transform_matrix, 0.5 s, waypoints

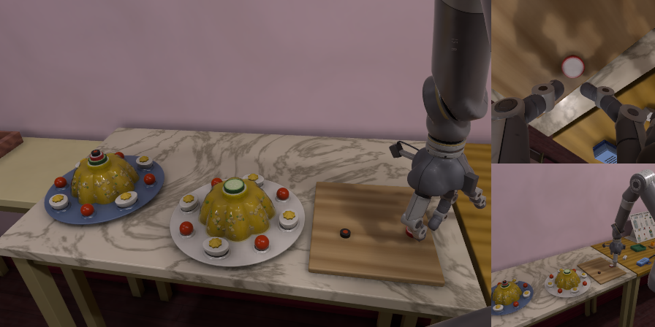R 445 -195 53, 1 -3 -100, 30 -95 3, 21, tips 0 -25 176, 30 122 159, 0 20 178, -30 123 158. Base. Camera -33 277 592, 82 -19 -53, -27 -96 -7
matrix: 0.953 0.302 0.008 0.445 0.302 -0.953 -0.032 -0.195 -0.002 0.033 -0.999 0.053; gripper: 0.021; thumb: 0.000 -0.025 0.176; index: 0.030 0.122 0.159; middle: 0.000 0.020 0.178; ring: -0.030 0.123 0.158
base: 0.000 0.000 0.000

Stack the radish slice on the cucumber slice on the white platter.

matrix: 0.954 0.300 0.007 0.448 0.300 -0.953 -0.035 -0.194 -0.004 0.036 -0.999 0.039; gripper: 0.009; thumb: 0.000 -0.019 0.175; index: 0.030 0.122 0.160; middle: 0.000 0.014 0.176; ring: -0.030 0.122 0.159
